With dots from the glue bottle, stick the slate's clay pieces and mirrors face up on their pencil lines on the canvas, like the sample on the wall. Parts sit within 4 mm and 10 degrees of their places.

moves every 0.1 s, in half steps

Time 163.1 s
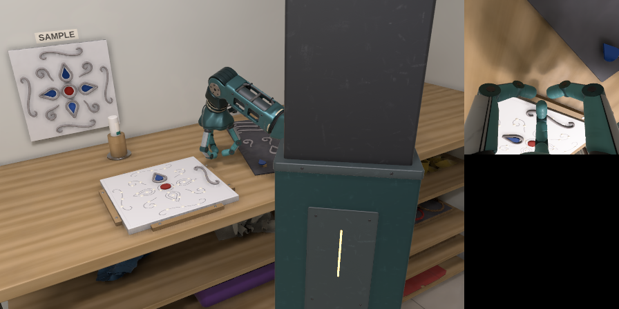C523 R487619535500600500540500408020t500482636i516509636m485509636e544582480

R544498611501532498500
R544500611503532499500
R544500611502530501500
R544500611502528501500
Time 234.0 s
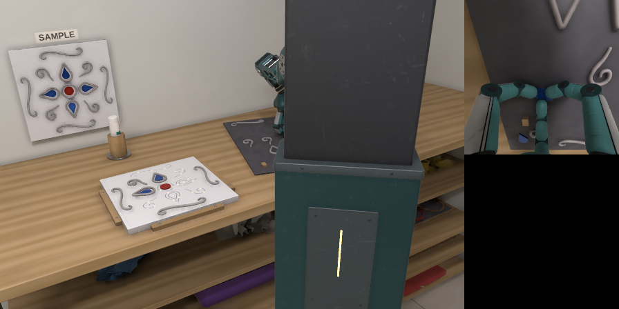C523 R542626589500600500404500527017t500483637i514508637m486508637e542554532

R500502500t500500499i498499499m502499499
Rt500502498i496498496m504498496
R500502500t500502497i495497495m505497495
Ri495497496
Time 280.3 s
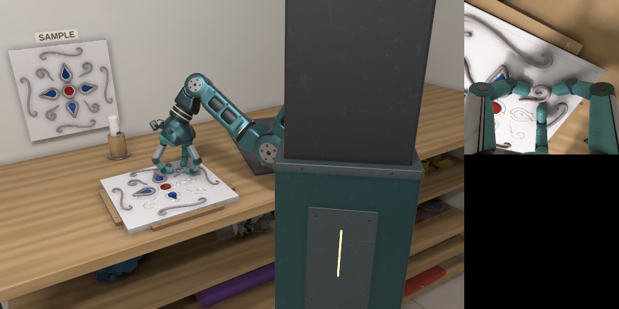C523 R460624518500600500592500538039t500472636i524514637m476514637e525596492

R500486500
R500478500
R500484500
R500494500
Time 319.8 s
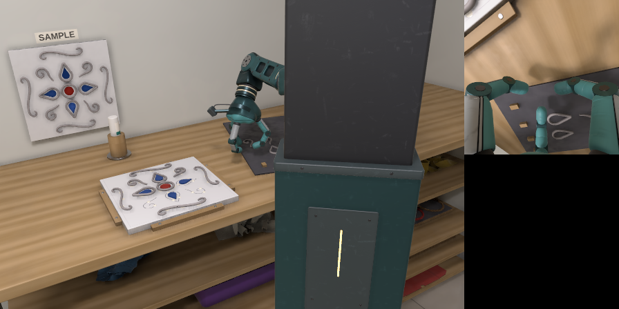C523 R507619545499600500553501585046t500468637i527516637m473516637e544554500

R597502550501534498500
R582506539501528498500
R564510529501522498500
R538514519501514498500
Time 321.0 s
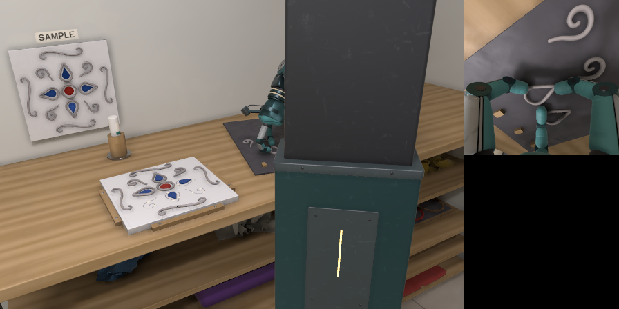C523 R528626555500600500573500569046t500468637i527516637m473516637e552554504

hold
hold
hold
Rt500504500i496497500m504497500
hold
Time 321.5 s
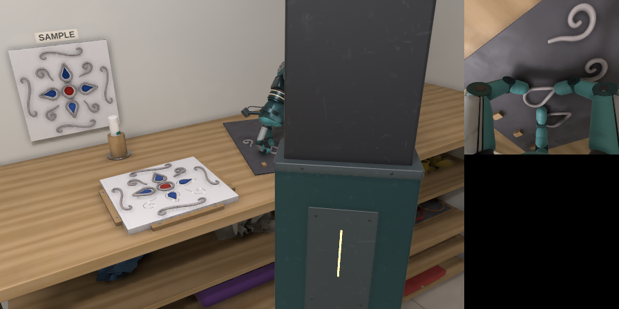C523 R528626555500600500573500569045t500469637i526515637m473515637e552554504

Ri496497500m504497500
Rt500503498i498499498m502499498
Rt500505497i495497497m505497497
hold
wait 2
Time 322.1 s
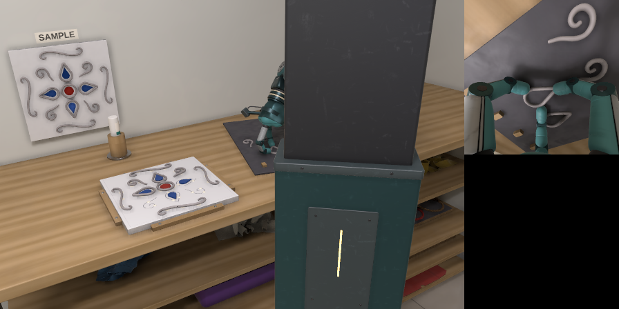C523 R528626555500600500573500569043t500470637i525515637m474515637e552554504

R500488500
R499474497502498501500
R488464492511488504500
R476460482523474507500
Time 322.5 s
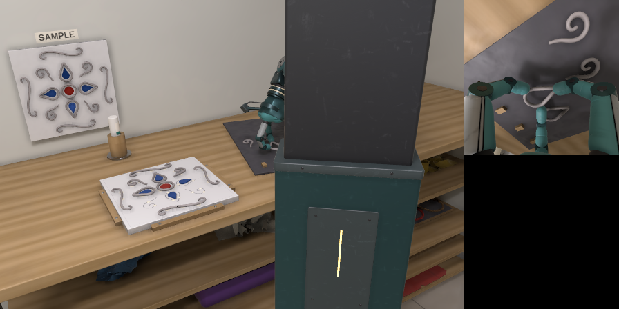C523 R527622554499600504570498571043t500470637i525515637m474515637e552555501

R462458469538454512500
R448462458550438514500
R436472450551426510500
R427482445546416502500
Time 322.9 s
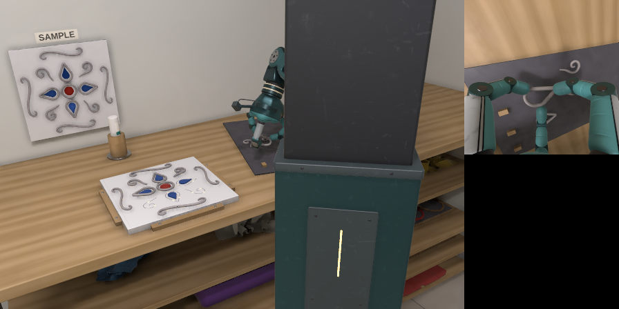C523 R516613547483593532535475590043t500470637i525515637m474515637e554560482

R424490442540410494500
R425494438535408488500
R427496434532408485500
R427496432533410483500
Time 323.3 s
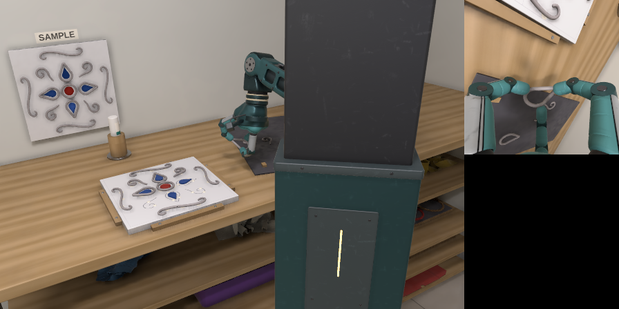C523 R499611534464585539469450581043t500470637i525515637m474515637e555561474

R428498429531410481500
R431498427530408478500
R431500427527408475500
R433504426524410472500
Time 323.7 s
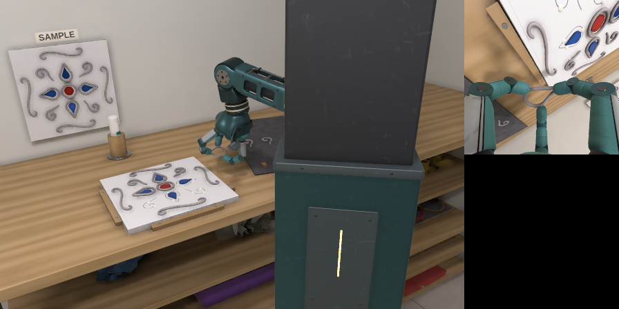C523 R483611518454584530421446529043t500470637i525515637m474515637e552561473

R437506421522408469500
R440508420521408469500
R444510421516410463500
R447512424512416458500
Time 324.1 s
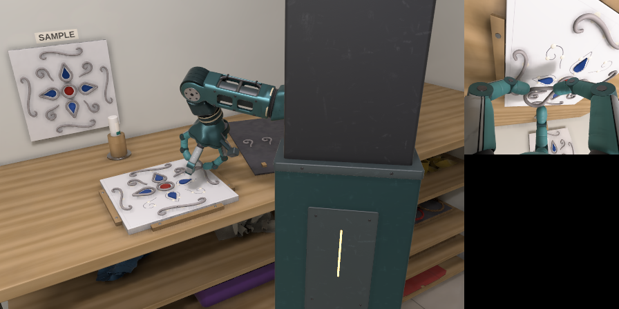C523 R470613500462592513413469461043t500470637i525515637m474515637e541559473

R454518433503424453500
R462524442497436451500
R469524452497448457500
R479522462498458468500
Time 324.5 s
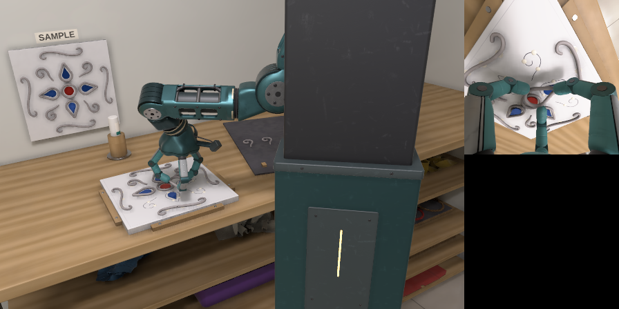C523 R461618487493600501437496423043t500470637i525515637m474515637e520552470

R488520473499472483500
R495518484499484496500
R498512493499492502500
hold
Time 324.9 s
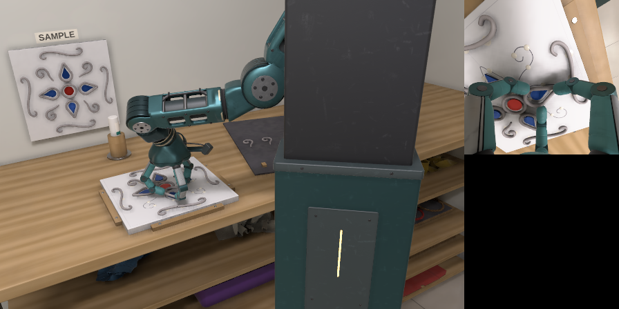C523 R460622483500600500449500414043t500470637i525515637m474515637e515550469

hold
hold
R500506500
R500512500
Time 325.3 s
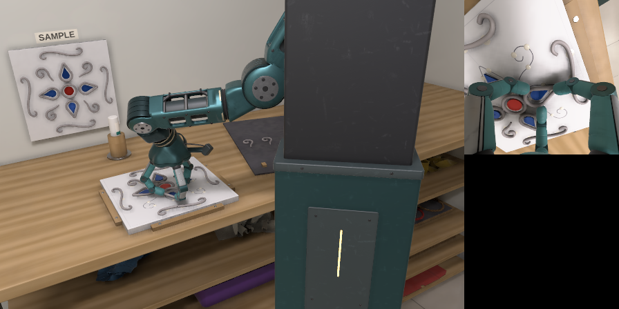C523 R460622483500600500449500414043t500470637i525515637m474515637e515550469

R500512500
R500508500
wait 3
R500500500
R500498500
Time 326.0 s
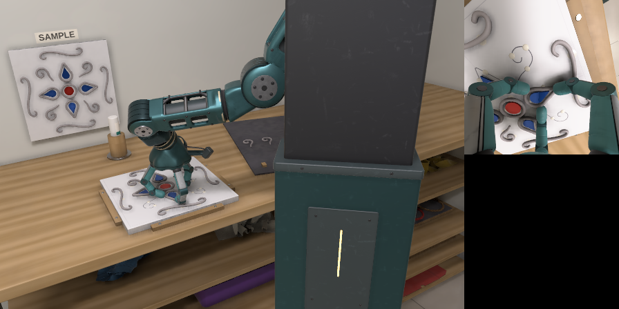C523 R460624483499600500449500414043t500470637i525515637m474515637e515549469

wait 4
Ri495498498
hold
hold
hold
R500498500
hold
hold
hold
Rt500502499i497499499m503498499
Rt500501500i499500500m501500500
Rt500499500i501501500m499501500
Rt500498500i502501500m498501500
Rt500497500i503502500m497501501
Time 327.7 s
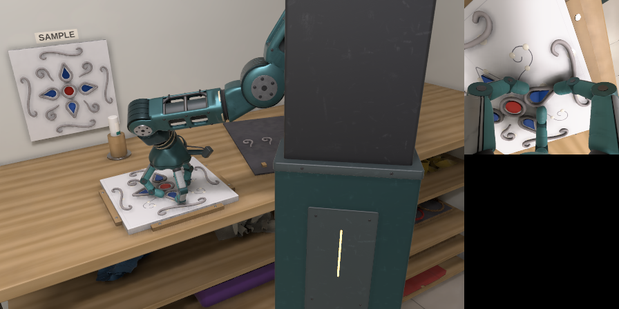C523 R459623483499600500449500414046t500469637i527515637m473516637e515549469

Rt500497501i503502501
Ri502501501
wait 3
R502494501t500501500
R502482501
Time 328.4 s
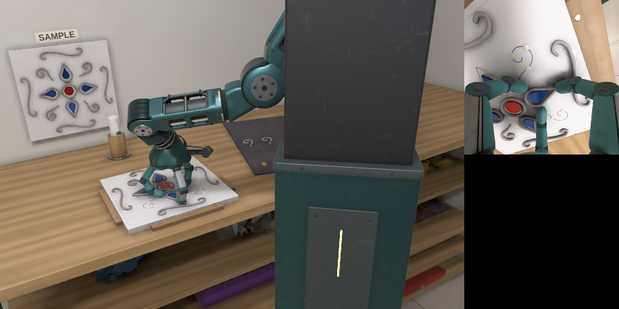C523 R460623483499600500449500414050t500466638i529517638m471517638e515550469

R510476514500506500500
R525480540500514500500
R544488565500522500500
R561494585500530500500
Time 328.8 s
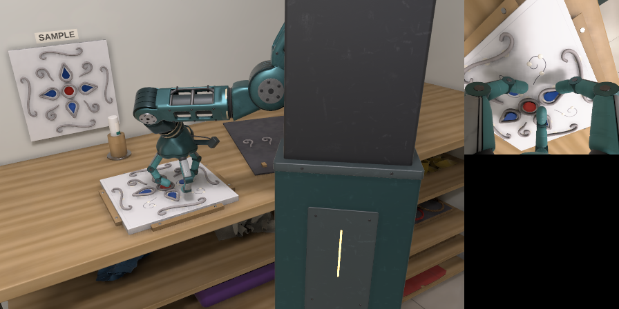C523 R465619491499600500441500419050t500467638i529517638m471517638e520552472

R574498595501536504500
R580498597503540509500
R584498597507542511500
R588498593508542509500
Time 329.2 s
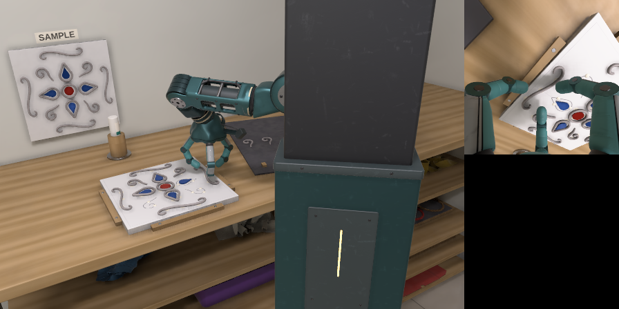C523 R482618512494600503420497440050t500467638i529517638m471517638e534557478

R590500592506544508500
R591500588506546506500
R594500585507546504500
R598500582504546501500
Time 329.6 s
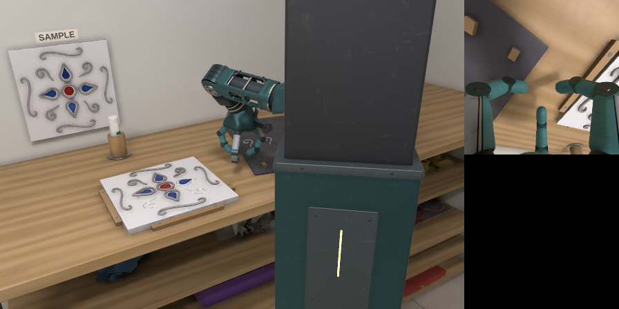C523 R502618531490599509405494470050t500467638i529517638m471517638e544559480

R599500578501546498500
R601500577499546497500
R602500575497544497500
R600502568495542496500
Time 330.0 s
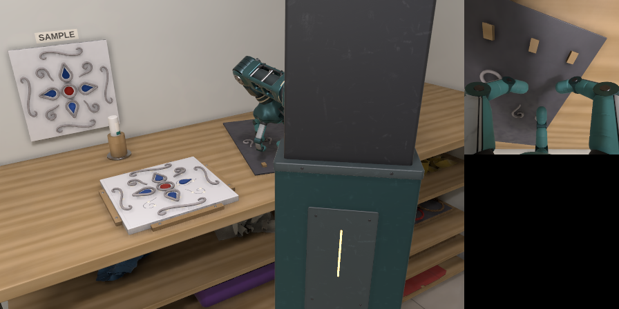C523 R525618547494599511400494504050t500467638i529517638m471517638e547559487

R590506559489536494500
R573512547483528493500
R552514534485520493500
R527516519493512496500
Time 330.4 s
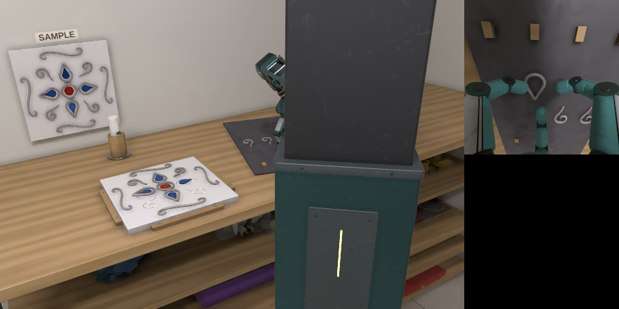C523 R542621557499600501403499526050t500467638i529517638m471517638e547555499

R512514508
hold
R500500500500500500500
hold
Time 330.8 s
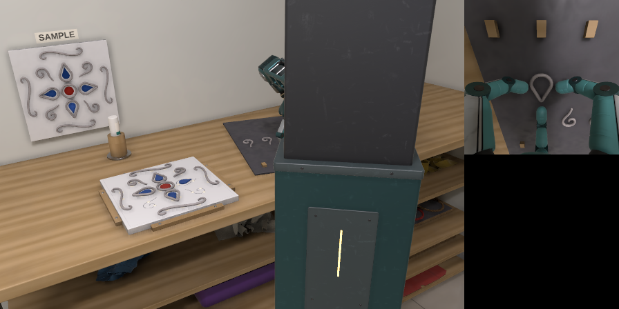C523 R543622558500600500404500528050t500467638i529517638m471517638e547554501

R500500500
R500506500t500501499i498499499m502499499
R499516502t500503499i495497498m505497498
R499520502t500501500i499499500m501499500
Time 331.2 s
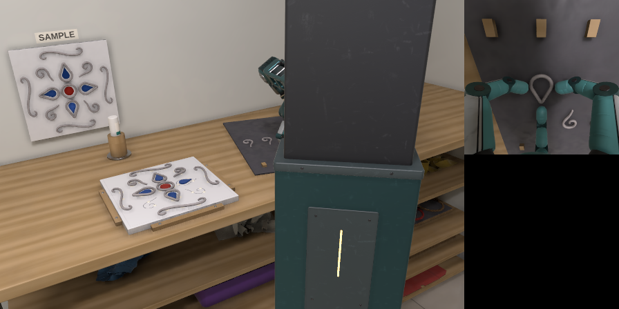C523 R543624559500600500404500528047t500468637i527516637m473516637e547554502

R499516502500502500500t500502499i497498498m503498498
R500510500t500499500i502501500m498501500
Rt500499499
Rm498501500
